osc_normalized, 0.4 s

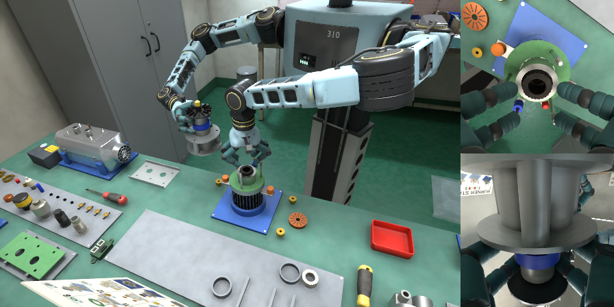R 461 -172 285, 10 99 0, -99 10 0, 41, tips 18 -29 130, 19 29 130, -19 25 130, -19 -25 130. L 419 -22 184, 0 0 -100, 81 -59 0, 35, tips 19 26 110, 19 -26 110, -19 -26 110, -19 26 110. Base. Camera 825 423 693, -49 -62 -61, -75 66 -8

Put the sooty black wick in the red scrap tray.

[0.000, 0.000, 0.000, 0.000, 0.000, 0.000, 0.53, 0.000, 0.000, 0.000, 0.000, 0.000, 0.000, 0.000, 0.000, 0.000, 0.000, 0.000, 0.000, 0.002, -0.001, -0.146, 0.002, -0.009, 0.000, 0.37, 0.000, 0.000, 0.000, 0.000, 0.000, 0.000, 0.000, 0.000, 0.000, 0.000, 0.000, 0.000, 0.000, 0.000, 0.000]
